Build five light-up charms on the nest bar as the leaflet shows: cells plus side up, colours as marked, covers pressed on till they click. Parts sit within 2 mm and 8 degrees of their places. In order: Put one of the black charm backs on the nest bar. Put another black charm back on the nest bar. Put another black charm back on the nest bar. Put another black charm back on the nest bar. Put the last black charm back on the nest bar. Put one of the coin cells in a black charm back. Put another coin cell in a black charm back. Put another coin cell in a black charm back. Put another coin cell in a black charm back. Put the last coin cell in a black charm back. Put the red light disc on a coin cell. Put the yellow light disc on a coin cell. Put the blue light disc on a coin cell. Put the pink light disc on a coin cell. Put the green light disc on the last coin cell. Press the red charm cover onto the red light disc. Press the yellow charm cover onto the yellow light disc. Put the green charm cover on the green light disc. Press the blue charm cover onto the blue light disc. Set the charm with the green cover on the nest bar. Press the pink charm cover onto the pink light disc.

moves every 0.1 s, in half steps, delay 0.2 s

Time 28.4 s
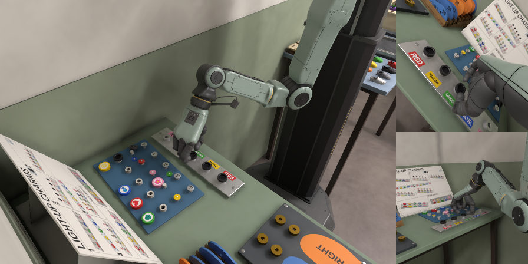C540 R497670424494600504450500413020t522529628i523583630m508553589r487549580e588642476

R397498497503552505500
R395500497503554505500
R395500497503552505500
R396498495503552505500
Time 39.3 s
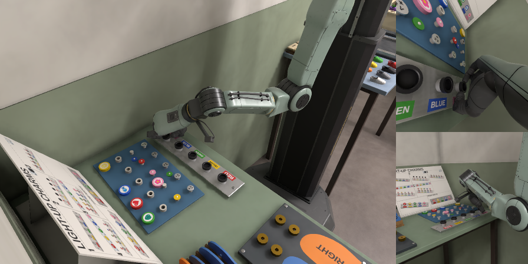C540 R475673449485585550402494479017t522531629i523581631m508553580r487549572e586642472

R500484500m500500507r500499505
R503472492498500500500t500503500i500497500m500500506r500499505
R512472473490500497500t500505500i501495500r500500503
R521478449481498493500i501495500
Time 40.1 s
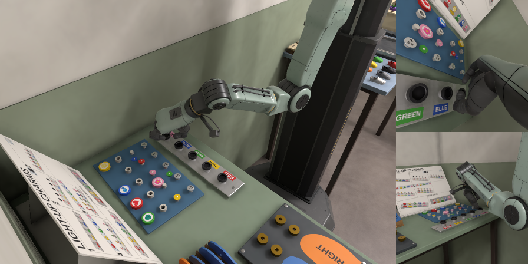C540 R480667438487592538402496478013t522534629i524578631m508552589r487548580e585641470

R542500403467496489500t500499500i500499500
R542500403467498487500t500500499i500497499m500500499r500500498
R540500405467498487500t500501500i499500500m500500501r499500500
R537504410467496489500t500501500r500500501
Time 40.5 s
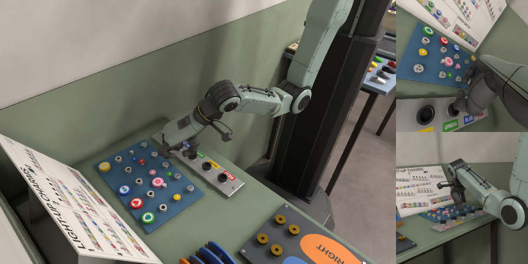C540 R489667416494599515403497477010t522536629i524576631m508552589r487549580e585641467

R533510426473496492500t500502500i500501500m500500501r500500501
R524512447481498493500t500501500
R512506473488500496500
R503502492
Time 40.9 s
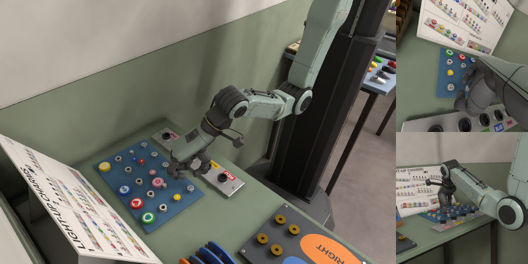C540 R498667396501600493403500475009t522536629i524576631m508552590r487549580e585641465

hold
hold
hold
R497512495
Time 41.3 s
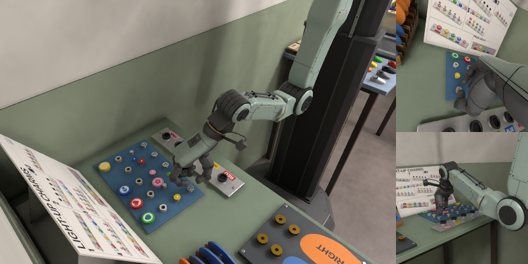C540 R499668392503599488403500475008t522537629i524575630m508552590r487549580e586641465

R493524493
R495524495
R498522500t500501500i500498500
R500514500t500504500i501495500
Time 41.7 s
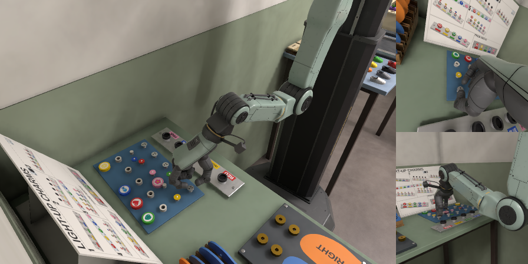C540 R499671391503599488403500475008t522537629i524575630m508552590r487549580e585641465

R500508500
Rt500503500i501495500
Rt500499499i500499499m500500499
Rt500501499i500498499m500500497r500500497
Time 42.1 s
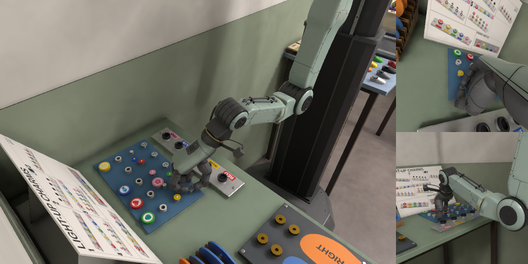C540 R498674391503599488403500475004t522539629i524572631m508552590r487549580e586641466

R500502500m500499496r500500496
Rt500503499i500498499m500500496
Rm500500496r500500497
Rm500500497r500501497
R500498500m500500497r500501497
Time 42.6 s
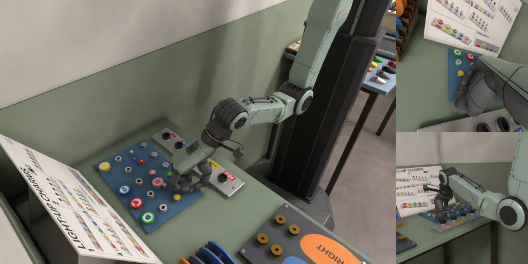C540 R498674391503599488403500475004t522539628i524571630m508552586r487549576e586641466

R500494500
R500490500
R504486501t500501500
R521476507
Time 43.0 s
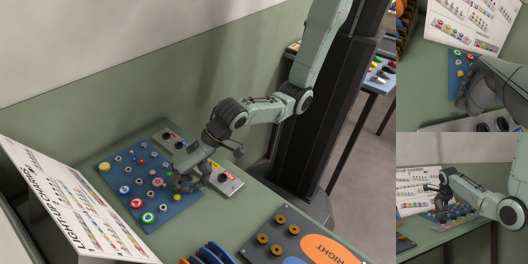C540 R498674391503599488403500475004t522539628i524571630m508552582r487550573e586641466

R542468516
R571476526t500502499
R592490531
R587498529
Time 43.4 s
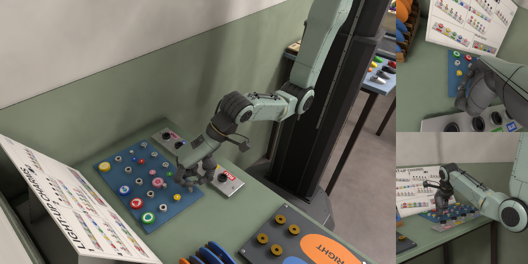C540 R503669393503599488403500475004t522539629i524571630m508552582r487550573e588642467

R565502523
R535502513
R510502503t500503499i500498500
hold
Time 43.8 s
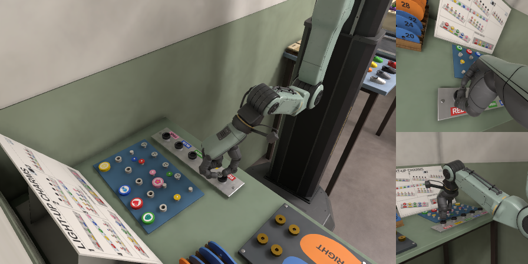C540 R521667399502599488403499475004t522539629i524571630m508552582r487550573e600643478

hold
R500506500493500491500i501497499
R500514502488500484500
R498514502492500489500
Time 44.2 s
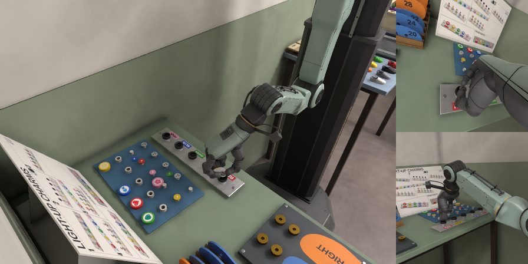C540 R522668399503599488403500475003t522539629i524571631m508552582r487550573e600643479

R500510500t501502499i500498499
R502506500t500501500i500499500
R500504500t500499500i500501500
hold
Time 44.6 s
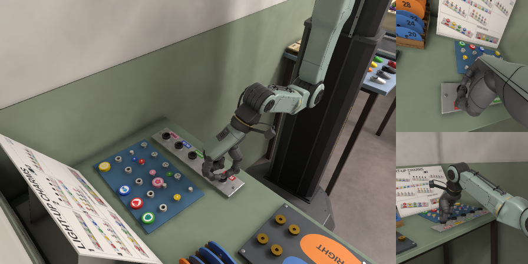C540 R522670399510598482403506475003t522539629i525571631m508552582r487550573e601643479

R500502500t500499500i500502501
Rt500498500i500503501
Rt500497500i499504501
Rt500496500i499505501
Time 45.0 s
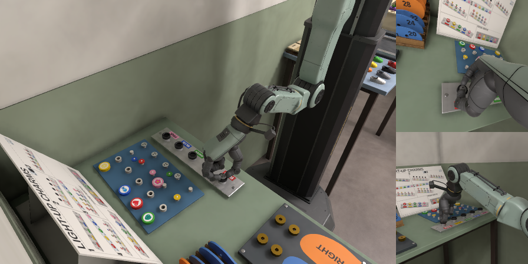C540 R522670399510598482403505475004t522538629i525571630m508552582r487550573e601643479

hold
Rt500497500i499505500
R500496500
R496490499500498500500t500499500i499503501
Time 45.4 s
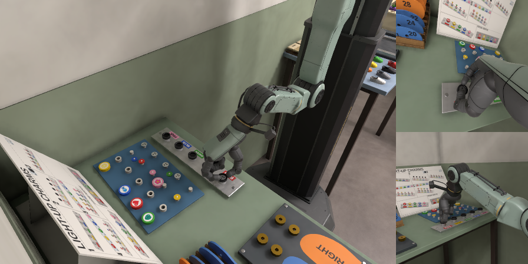C540 R522670399510598482403505475010t522535628i524574630m508552582r487550573e601643479

R477482503500492502500t500501500m500500501r500500501
R455480506501486504500i500499500m500500508r500499507
R428488508503482505500
R409496511503478505500t501502499i501497498m500500503r500500503
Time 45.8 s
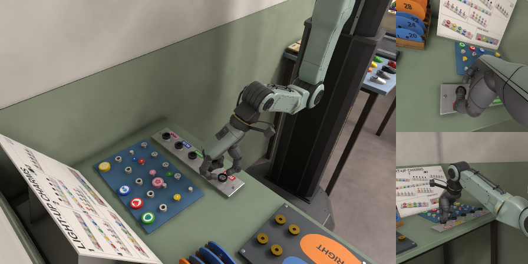C540 R520668399510598483404505472013t522533628i523578631m508552582r487550573e599643478

R401500512505476507500t500501500i500498500m500501501r500500502
R405502513505476509500i500499500r500500501
R424506511503480507500t500502500i500498500m500500499r500500499
R442508508501486506500t500502500i500500501m500500501r500499500
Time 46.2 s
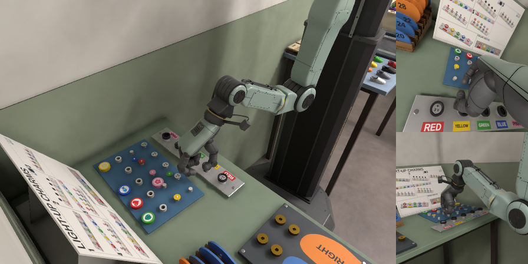C540 R502667402509599487410503457010t522535628i524576630m508552588r487549579e588642471

R469506504i500498500m499500500r500500499
Ri500501500m500500501r500500501
Rm500500501
R502500500500500500500
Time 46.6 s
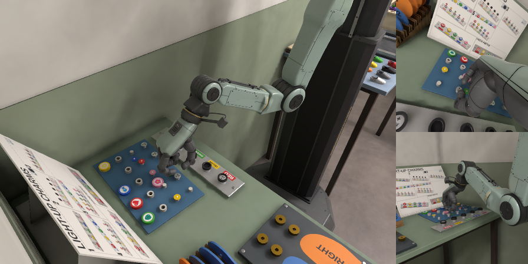C540 R488668404507599489415500447008t522537628i524575631m508552589r487548579e579640468

hold
R500502500
R499512494
R497522492
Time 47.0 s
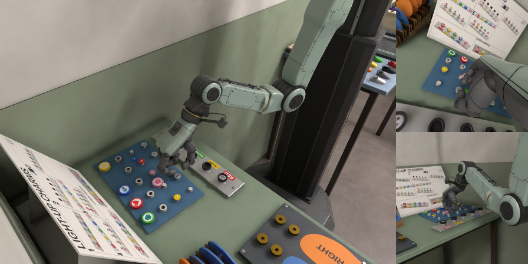C540 R489668404507599489415500447008t522537628i524576630m508552590r487548580e579640468

R497524493
R498522498t500501500i500498500
R500516500t500504500i501495500
R500506500
